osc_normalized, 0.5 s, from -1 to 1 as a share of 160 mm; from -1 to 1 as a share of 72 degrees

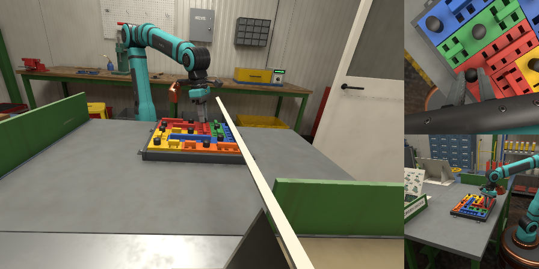R 477 146 61, 15 14 -98, 72 -70 0, 21. Camera 1130 -166 303, -83 40 -39, 40 91 7

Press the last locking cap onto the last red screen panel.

[-0.001, -0.001, -0.040, 0.000, 0.000, 0.000, 1.00]
